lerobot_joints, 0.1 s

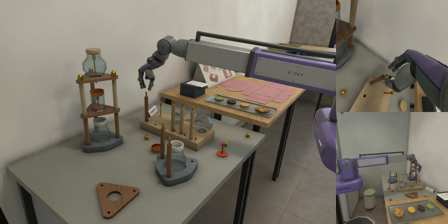R joints 6 95 220 -10 -59 17, 855 -90 220, 0 0 -100, 94 -34 0, 27, tips 15 27 122, 23 69 123, 6 68 123, -9 31 78, -18 33 70. Torso joints 602. Base. Camera 355 941 587, 32 -86 -40, -93 -36 2
{"j1.pos": 5.6, "j2.pos": 94.9, "j3.pos": 220.0, "j4.pos": -9.9, "j5.pos": -59.1, "j6.pos": 17.0, "grip.pos": 29, "thumb_x.pos": 15.2, "thumb_y.pos": 26.6, "thumb_z.pos": 121.8, "index_x.pos": 23.4, "index_y.pos": 68.7, "index_z.pos": 122.5, "middle_x.pos": 6.2, "middle_y.pos": 68.3, "middle_z.pos": 122.7, "ring_x.pos": -8.6, "ring_y.pos": 31.3, "ring_z.pos": 78.4, "little_x.pos": -18.3, "little_y.pos": 32.5, "little_z.pos": 70.4, "t1.pos": 601.9, "forward.pos": 0.0, "left.pos": 0.0, "turn_left.pos": 0.0}

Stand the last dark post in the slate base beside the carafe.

{"j1.pos": 5.5, "j2.pos": 93.5, "j3.pos": 217.9, "j4.pos": -10.4, "j5.pos": -57.6, "j6.pos": 17.7, "grip.pos": 29, "thumb_x.pos": 14.9, "thumb_y.pos": 26.6, "thumb_z.pos": 121.7, "index_x.pos": 23.3, "index_y.pos": 68.5, "index_z.pos": 122.4, "middle_x.pos": 6.2, "middle_y.pos": 68.5, "middle_z.pos": 122.7, "ring_x.pos": -8.9, "ring_y.pos": 30.6, "ring_z.pos": 77.4, "little_x.pos": -18.0, "little_y.pos": 32.8, "little_z.pos": 71.0, "t1.pos": 601.9, "forward.pos": 0.0, "left.pos": 0.0, "turn_left.pos": 0.0}
